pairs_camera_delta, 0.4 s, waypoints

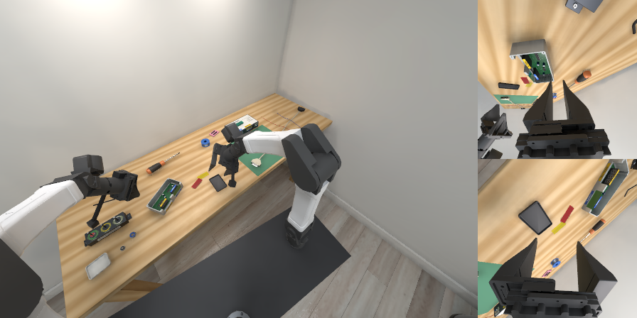R -95 58 718, -56 36 74, -83 -32 -46, 75. L -423 146 648, 18 11 98, -94 -27 21, 20. Camera 703, 0 -65 -76

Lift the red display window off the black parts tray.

R: position x=-60 y=+5 z=+17 rotation rx=+12.3 ry=-6.0 rz=-20.1 | L: position x=+0 y=+0 z=+0
